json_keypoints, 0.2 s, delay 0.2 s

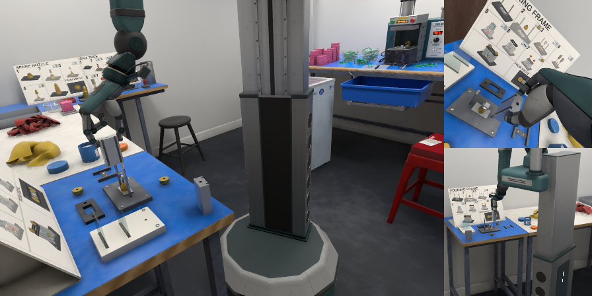R 545 -216 943, 2 4 -100, 87 -49 0, 23, tips 14 20 124, 15 71 125, 6 45 62. Base. Camera 969 345 1164, -80 -46 -39, -46 88 -10
{"arm": {"points": [542.8, -221.1, 1063.3, 526.3, -205.4, 943.5, 563.8, -226.6, 943.4], "thumb": [13.8, 20.0, 124.5], "index": [15.0, 71.3, 124.9], "middle": [6.4, 44.8, 62.4]}, "base": [0.0, 0.0, 0.000]}

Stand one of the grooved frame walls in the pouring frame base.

{"arm": {"points": [544.5, -217.0, 1021.5, 534.0, -207.0, 901.6, 558.3, -220.1, 901.6], "thumb": [15.3, 36.3, 121.2], "index": [16.9, 56.2, 121.3], "middle": [6.4, 44.8, 62.3]}}
